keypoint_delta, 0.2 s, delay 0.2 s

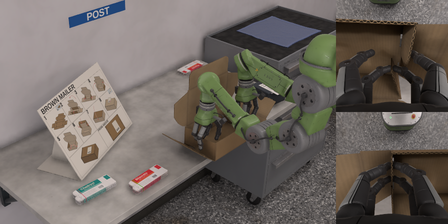R 325 1101 1792, 9 99 -9, -70 0 -71, 0, tips 18 -6 146, 18 7 145, -18 6 145, -18 -7 145. L 146 1114 1654, -1 100 1, -70 0 -71, 76, tips 18 46 147, 18 -46 146, -18 -6 139, -18 8 139. Base. Camera 1161, 0 51 86, 100 0 0

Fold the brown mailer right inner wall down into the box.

R500502497503501505496501499t500512495i500488494m500482491r500515493 L499504500524499520481499477t500480501i500512501m500510495r500488495 B500500500
